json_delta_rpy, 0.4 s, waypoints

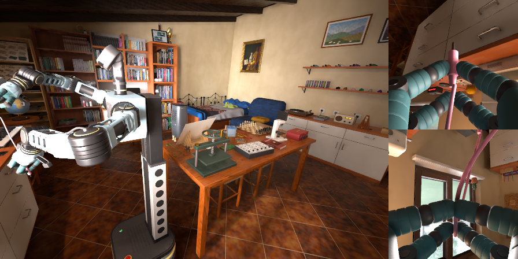R 550 13 1304, 61 61 -50, -71 71 0, 0, tips 19 -4 110, 19 6 109, -19 7 129, -19 -7 129. L 474 97 1057, 40 -52 -76, 70 70 -11, 5, tips 18 10 131, 19 -11 131, -19 -5 130, -19 5 130. Base. Camera 219 974 1457, -53 -78 -33, -83 55 4

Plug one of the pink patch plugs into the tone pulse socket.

{"right": {"position": {"x": 1.0, "y": -0.8, "z": -0.4}, "rotation": {"roll": 0.1, "pitch": -0.1, "yaw": 0.0}, "thumb": {"thumb_x": 0.0, "thumb_y": 14.1, "thumb_z": -13.1}, "index": {"index_x": 0.0, "index_y": -20.6, "index_z": -21.7}, "middle": {"middle_x": 0.0, "middle_y": -3.9, "middle_z": -1.6}, "ring": {"ring_x": 0.0, "ring_y": 3.8, "ring_z": -1.5}}, "left": {"position": {"x": 0.8, "y": -0.6, "z": -0.3}, "rotation": {"roll": 0.1, "pitch": 0.0, "yaw": 0.0}, "grip": 0.00, "thumb": {"thumb_x": -0.1, "thumb_y": -13.0, "thumb_z": -6.0}, "index": {"index_x": 1.0, "index_y": 23.0, "index_z": -12.0}, "middle": {"middle_x": 0.0, "middle_y": 16.5, "middle_z": -9.1}, "ring": {"ring_x": 0.0, "ring_y": -16.5, "ring_z": -9.2}}, "base": {"forward": -0.5, "left": 111.7, "turn_left": 0.2}}
